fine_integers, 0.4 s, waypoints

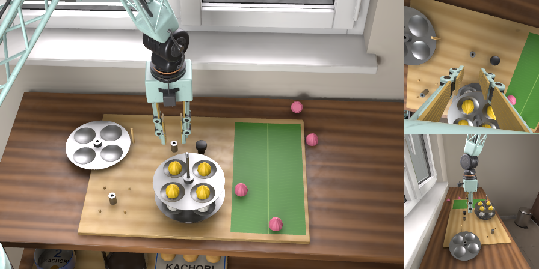R 557 -436 129, -1 0 -100, 11 -99 0, 42. Base. Camera -663 -647 1509, 66 7 -75, 8 -100 -2
55728,-43629,12938,-31341,-1740,216,4203,0,0,0

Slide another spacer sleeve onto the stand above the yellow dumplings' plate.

59919,-42918,7758,-31359,-1775,-14,4202,4,5,0
